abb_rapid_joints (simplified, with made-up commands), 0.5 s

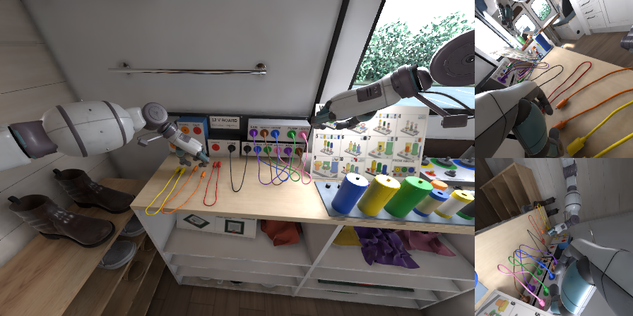R joints 147 75 -95 120 102 -49 -54, 708 -280 253, 64 -6 -77, 9 100 -1, 14, tips 24 34 133, 26 82 136, 9 54 93. L joints 125 49 -95 87 121 -60 -73, 807 181 26, 17 -3 -98, 14 99 0, 18, tips 24 -31 133, 25 -85 135, 9 -54 93. Torso joints 289. Base. Head 0 35. Camera 263 0 454, 81 0 -58, 0 -100 0
T_ROB_R: MoveAbsJ [146.8,75.2,-94.9,119.6,101.6,-49.1,-53.5], v10, fine, tool0;
T_ROB_R: g_MoveTo 13.6;
T_ROB_R: Set_thumb [24.2,33.9,132.7];
T_ROB_R: Set_index [25.6,82.1,135.6];
T_ROB_R: Set_middle [8.9,53.8,92.7];
T_ROB_L: MoveAbsJ [125.5,48.5,-95.4,87.3,121.4,-59.7,-72.8], v10, fine, tool0;
T_ROB_L: g_MoveTo 17.9;
T_ROB_L: Set_thumb [23.9,-31.1,133.1];
T_ROB_L: Set_index [25.4,-84.6,134.9];
T_ROB_L: Set_middle [8.6,-54.1,92.8];
Set_torso [288.7];
Set_base [0.0,0.0,0.0];
Set_head [-0.1,35.5];

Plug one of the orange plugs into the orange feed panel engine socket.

T_ROB_R: g_MoveTo 13.8;
T_ROB_R: Set_thumb [24.3,33.4,133.4];
T_ROB_R: Set_index [25.6,82.1,135.5];
T_ROB_R: Set_middle [8.9,53.8,92.8];
T_ROB_L: MoveAbsJ [125.8,48.6,-95.0,87.4,121.4,-60.4,-72.4], v20, fine, tool0;
T_ROB_L: g_MoveTo 12.1;
T_ROB_L: Set_thumb [24.1,-32.4,133.2];
T_ROB_L: Set_index [25.0,-82.0,135.2];
T_ROB_L: Set_middle [8.6,-55.1,92.8];
